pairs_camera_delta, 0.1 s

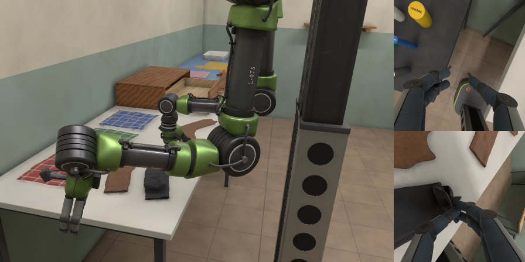R -49 79 1394, 43 57 70, 58 -77 27, 0, tips 0 -7 145, 12 3 147, -12 3 147. L -285 211 778, -24 91 35, -3 -37 93, 34, tips 0 26 145, 12 -25 147, -12 -25 147. Base. Camera 642, 3 -93 -37

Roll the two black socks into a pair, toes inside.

R: position x=-10 y=+4 z=-9 rotation rx=+7.5 ry=+3.0 rz=-6.9 thumb thumb_x=+0 thumb_y=+32 thumb_z=-21 index index_x=+0 index_y=-27 index_z=-16 middle middle_x=+0 middle_y=-25 middle_z=-15 | L: position x=+0 y=+0 z=+0 grip=+1 thumb thumb_x=+0 thumb_y=+0 thumb_z=+0 index index_x=+0 index_y=+0 index_z=+0 middle middle_x=+0 middle_y=+0 middle_z=+0 | base forward=+0 left=+0 turn_left=+0.0
